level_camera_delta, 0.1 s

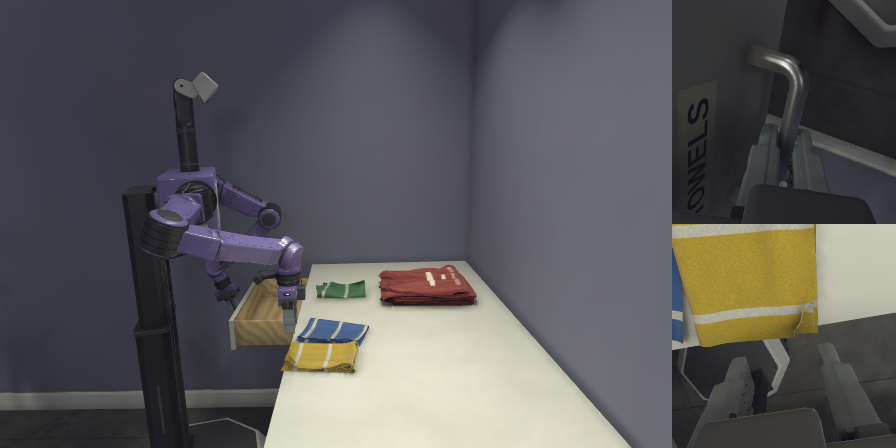R -146 534 1160, -1 100 0, -2 0 -100, 50. L -454 753 1790, 36 93 -1, -93 36 2, 12. Base. Camera 1456, -1 21 98, 100 3 0

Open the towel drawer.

R499499501500500500500 L486504500500501505489 B500500500
